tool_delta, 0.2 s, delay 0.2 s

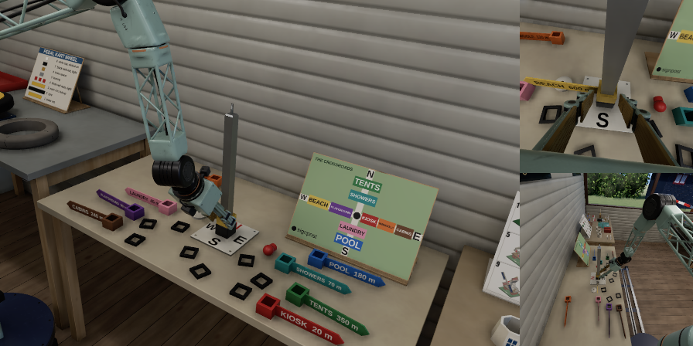R -69 756 1178, 35 76 55, 84 0 -54, 65. Camera 839, 4 44 90, 100 -8 0

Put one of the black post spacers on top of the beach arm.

R500501493500500500501
